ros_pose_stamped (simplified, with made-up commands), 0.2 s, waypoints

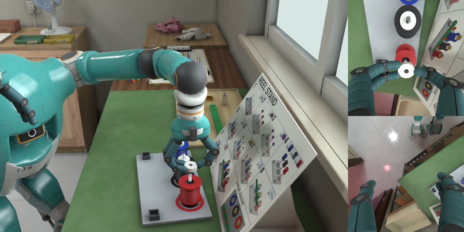R 379 -223 280, 0 0 -100, 0 100 0, 126, tips 0 -75 146, 12 74 147, -12 74 147. L 648 71 114, 0 0 -100, 75 66 0, 24, tips 0 23 130, 12 -17 130, -12 -18 131. Base. Camera 1009 -551 628, -49 74 -46, 84 54 -2
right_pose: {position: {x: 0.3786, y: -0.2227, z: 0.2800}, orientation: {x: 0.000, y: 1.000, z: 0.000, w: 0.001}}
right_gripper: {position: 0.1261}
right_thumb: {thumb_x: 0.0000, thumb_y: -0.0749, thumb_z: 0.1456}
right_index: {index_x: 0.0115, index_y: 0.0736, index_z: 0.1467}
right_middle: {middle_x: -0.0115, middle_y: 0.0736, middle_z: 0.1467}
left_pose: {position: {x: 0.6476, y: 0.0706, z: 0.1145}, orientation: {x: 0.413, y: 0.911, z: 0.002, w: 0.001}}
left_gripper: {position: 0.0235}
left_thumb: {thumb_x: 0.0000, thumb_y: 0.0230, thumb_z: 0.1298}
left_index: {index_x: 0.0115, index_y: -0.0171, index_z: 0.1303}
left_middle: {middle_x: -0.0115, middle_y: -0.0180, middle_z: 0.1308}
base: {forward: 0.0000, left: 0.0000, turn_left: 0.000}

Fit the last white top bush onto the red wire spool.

left_pose: {position: {x: 0.6468, y: 0.0691, z: 0.1115}, orientation: {x: 0.415, y: 0.910, z: 0.005, w: 0.007}}
left_gripper: {position: 0.0088}
left_thumb: {thumb_x: 0.0000, thumb_y: 0.0178, thumb_z: 0.1280}
left_index: {index_x: 0.0115, index_y: -0.0126, index_z: 0.1284}
left_middle: {middle_x: -0.0115, middle_y: -0.0138, middle_z: 0.1292}
base: {forward: -0.0001, left: 0.0001, turn_left: 0.000}
